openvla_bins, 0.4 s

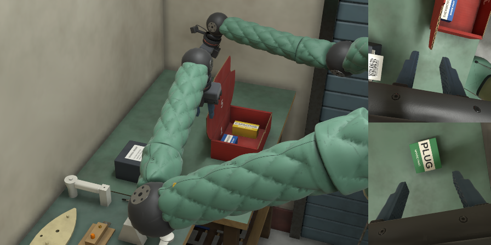R 65 -220 2142, -30 72 63, 37 -52 77, 70. L 62 -30 1642, 13 64 76, 94 16 -29, 34. Camera 1902, 0 -84 -55

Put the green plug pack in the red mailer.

101 160 163 127 127 129 148 127 128 128 128 128 128 79
